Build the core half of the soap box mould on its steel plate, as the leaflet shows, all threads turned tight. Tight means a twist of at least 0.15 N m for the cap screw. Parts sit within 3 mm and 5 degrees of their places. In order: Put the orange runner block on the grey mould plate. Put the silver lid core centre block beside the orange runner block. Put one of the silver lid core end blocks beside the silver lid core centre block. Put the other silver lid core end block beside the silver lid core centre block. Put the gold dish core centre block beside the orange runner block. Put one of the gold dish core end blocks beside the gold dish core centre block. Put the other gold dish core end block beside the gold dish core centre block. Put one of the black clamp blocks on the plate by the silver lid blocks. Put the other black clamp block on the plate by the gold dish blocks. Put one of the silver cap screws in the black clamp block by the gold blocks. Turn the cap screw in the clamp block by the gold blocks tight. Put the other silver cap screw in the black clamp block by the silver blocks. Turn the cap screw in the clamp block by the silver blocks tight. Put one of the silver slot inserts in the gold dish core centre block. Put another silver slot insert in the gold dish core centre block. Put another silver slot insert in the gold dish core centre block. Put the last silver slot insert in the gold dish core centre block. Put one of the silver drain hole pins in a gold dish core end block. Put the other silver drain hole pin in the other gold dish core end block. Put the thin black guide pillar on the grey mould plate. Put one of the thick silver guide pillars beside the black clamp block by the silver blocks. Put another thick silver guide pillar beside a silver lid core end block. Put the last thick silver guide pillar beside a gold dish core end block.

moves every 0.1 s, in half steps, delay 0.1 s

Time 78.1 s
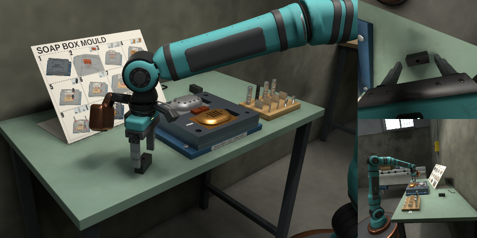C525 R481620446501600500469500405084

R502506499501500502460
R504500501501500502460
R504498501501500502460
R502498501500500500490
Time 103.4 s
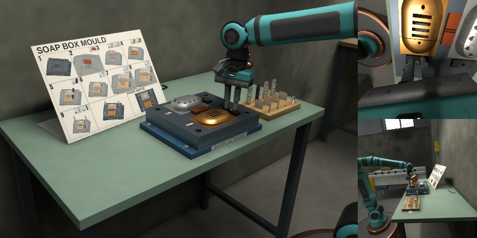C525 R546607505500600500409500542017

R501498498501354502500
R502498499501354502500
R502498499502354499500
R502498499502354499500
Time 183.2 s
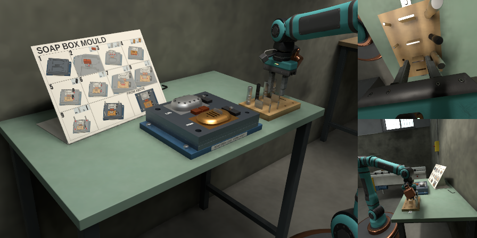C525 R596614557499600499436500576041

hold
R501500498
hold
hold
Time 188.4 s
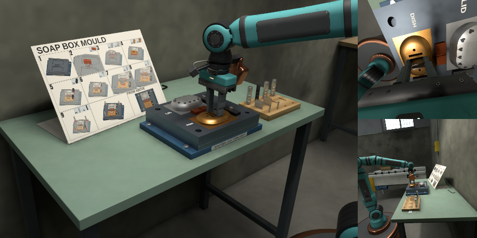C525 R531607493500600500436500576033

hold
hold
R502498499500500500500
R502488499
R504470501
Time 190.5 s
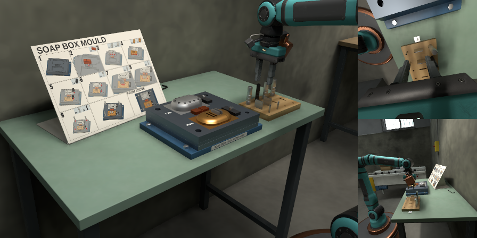C525 R580598543499600499436500576041

R527584527
R514574510
R505554503
R502536499
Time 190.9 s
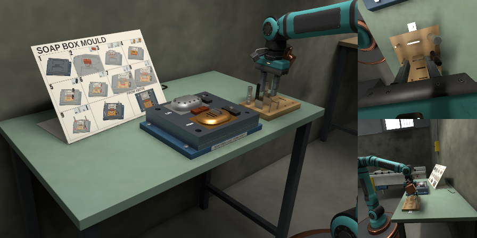C525 R586611549499600500435500576041

R501520498
R501508498
hold
hold
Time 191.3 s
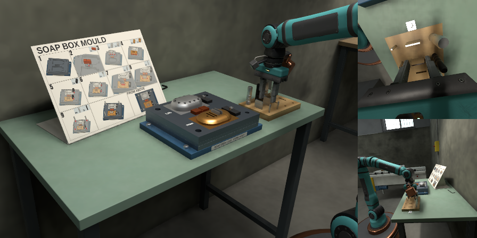C525 R586616549499600500436500576041

R499498498500500500460
hold
hold
hold
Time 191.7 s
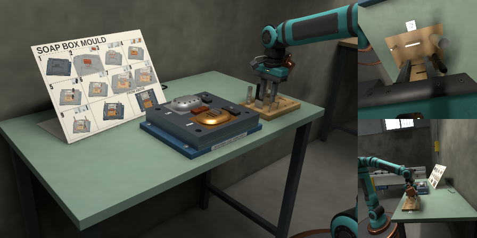C525 R586616549500600500435500576033

R502496499
R502484499
R501468498
R496442495
R490422486
R469408466
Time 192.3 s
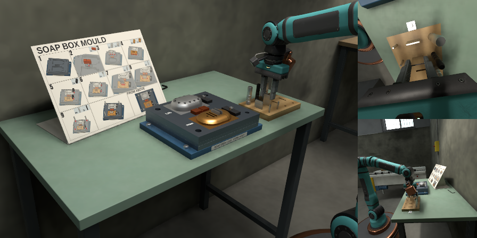C525 R586612549499600500436500576033

R447402443
R423412419
R410426404
R401442396
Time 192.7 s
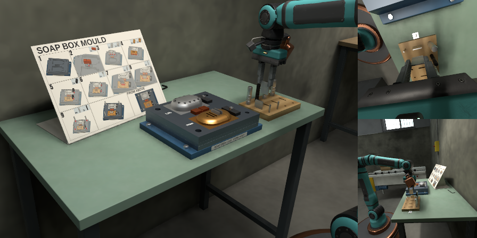C525 R579597542500600500436500577033

R396454392
R395462390
R393468389
R393470389
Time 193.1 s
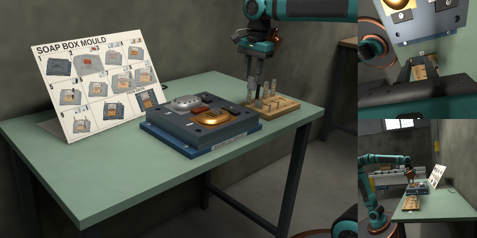C525 R562589525500600501436500576033

R393474389
R395480390
R399490395
R408512405
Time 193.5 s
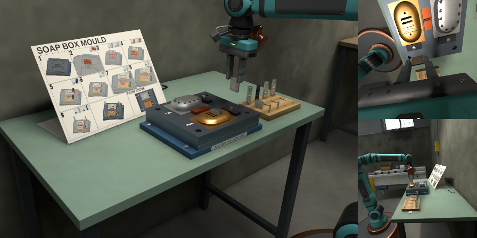C525 R545585507500600501436500576033

R422532417
R447548443
R469556466
R487550485
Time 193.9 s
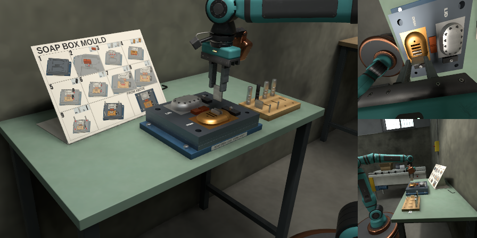C525 R531588493500600500435500576033

R496536495500500500500
R501520498
hold
hold
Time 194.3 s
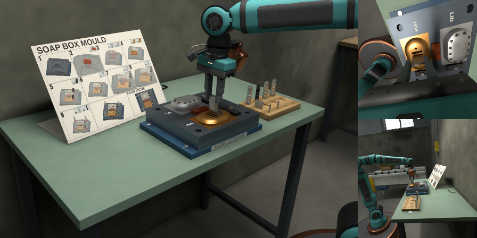C525 R529595491500600500435500576033

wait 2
R502500499
R500502500502500499500
R500508500
R500512500
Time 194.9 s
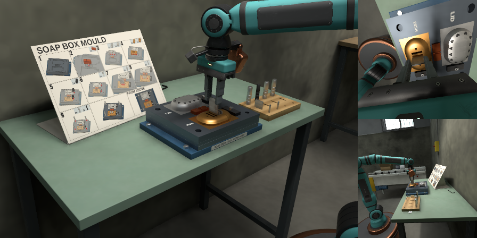C525 R529596491500600500435500576033

R502522499
R504528499
R504536499
R502540499
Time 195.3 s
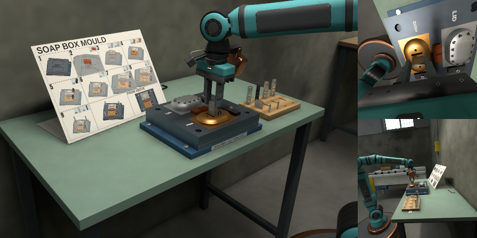C525 R529599491500600501435500576033

R502536499
R502528499
R502516499
hold
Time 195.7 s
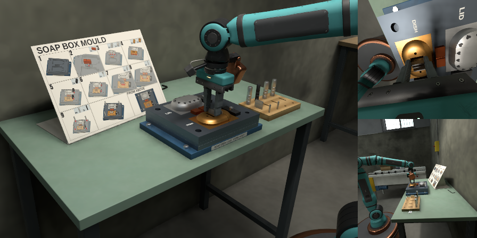C525 R529606491500600501435500576033

hold
hold
R502500499500500500510
R502500499500500500508
hold
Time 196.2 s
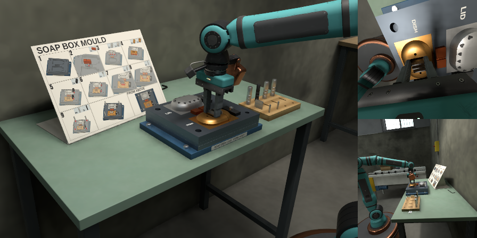C525 R529606491500600501435500576036

hold
R502492499
R501478498
R508452506
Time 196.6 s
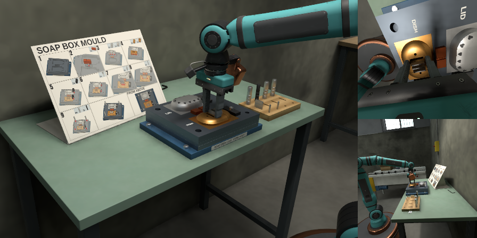C525 R529606491500600501435500576041

R520424519
R545414545
R575422573
R596442596
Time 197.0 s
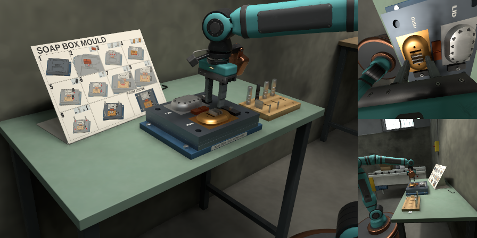C525 R532597494500600501435499576041

R609462611
R613478616500500500500
R615490617
R612502614
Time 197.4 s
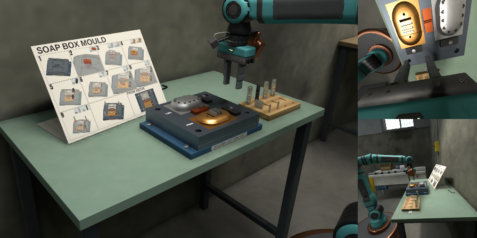C525 R548589511500600500435500576041

R609516611
R602534603
R593556593
R575578575
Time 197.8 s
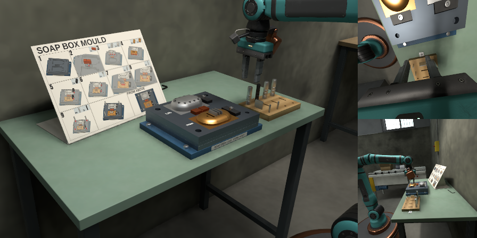C525 R566591529499600500435500576041

R554596554
R533600534
R517592516
R508574506
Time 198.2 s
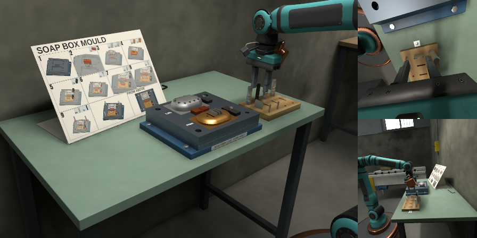C525 R576605540500600500435500576041

R502552499
R501530498
R499514498
hold
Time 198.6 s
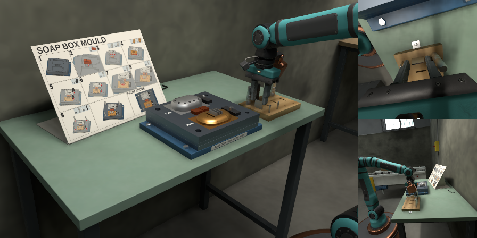C525 R577615541500600500435500576041

hold
hold
hold
hold
R500498500500500500460
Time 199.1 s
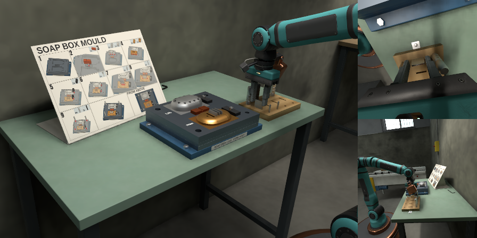C525 R577616541500600500435500576041

hold
hold
hold
R501496498
R501482498
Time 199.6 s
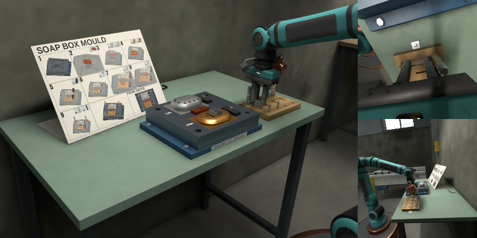C525 R577616541500600500435500576033

R499464498
R495440491
R484420482
R462406457
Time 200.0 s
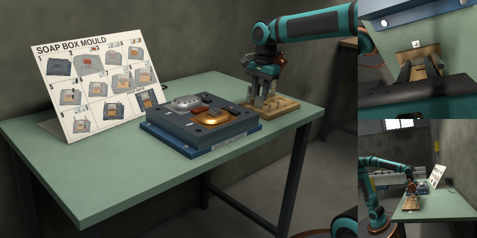C525 R576610541500600500435500576033

R438404433
R416414409
R404426398
R399436389
